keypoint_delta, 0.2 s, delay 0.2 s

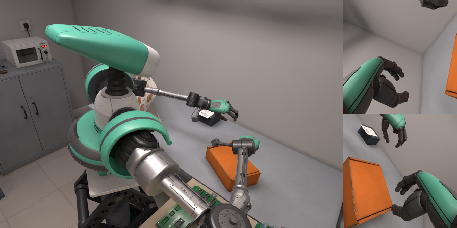R 342 639 707, 27 94 19, 35 -28 90, 30, tips 15 25 124, 24 69 125, 6 70 125, -10 40 66, -21 39 60. L 335 621 958, 66 71 24, -72 52 46, 34, tips 15 -22 124, 24 -71 125, 6 -72 125, -10 -40 66, -21 -39 59. Base. Camera 843, 3 54 84, 100 -5 0

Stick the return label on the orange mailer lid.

R570513475486501484450517485t500500500i500500500m500500500r500500500l500500500 L460510533498488524492479565t500498500i500503500m500503499r500500501l500500501 B500500500
